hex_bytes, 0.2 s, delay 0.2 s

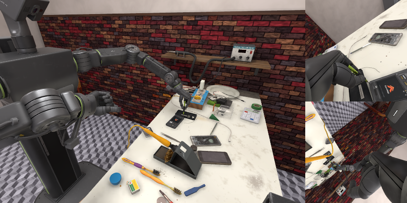R -102 242 406, 88 24 40, -46 29 84, 16, tips 14 20 91, 14 59 92, 5 37 62, -8 34 56, -18 33 50. L 195 477 798, -1 99 -16, -93 5 36, 0, tips 17 -29 104, 14 -46 106, 5 -38 53, -8 -34 48, -17 -32 45. Camera 558, 0 48 88, 100 0 0

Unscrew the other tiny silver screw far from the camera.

8017FF806800800800CF38008008008008008008008008008008008008008008008067ED81579A834AC2FFF800800800800800800800800800800800800800800800
